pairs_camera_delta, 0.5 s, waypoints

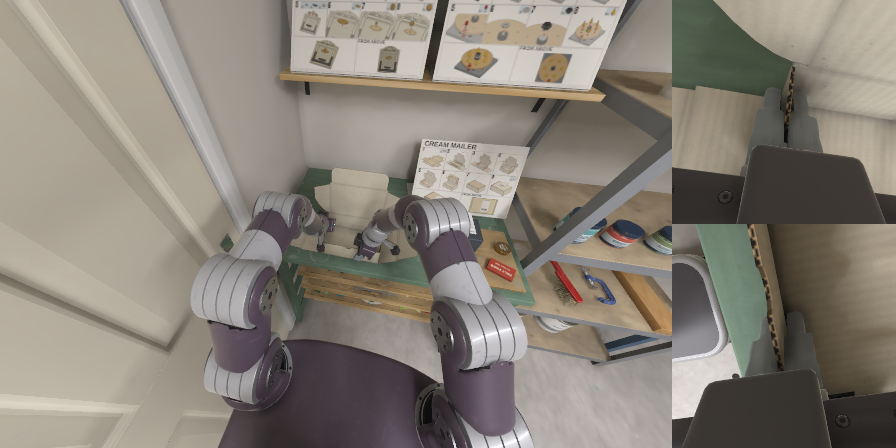R 83 119 836, -27 56 78, 23 -75 62, 7. L -36 -10 929, 17 -8 98, 97 17 -15, 7. Base. Camera 733, 0 -66 -75

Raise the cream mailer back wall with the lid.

R: position x=-1 y=-2 z=+0 rotation rx=+0.3 ry=+0.3 rz=+0.4 grip=-7 | L: position x=+2 y=+1 z=+5 rotation rx=+4.8 ry=+1.0 rz=-0.6 grip=-1 | base forward=+0 left=+0 turn_left=+0.0
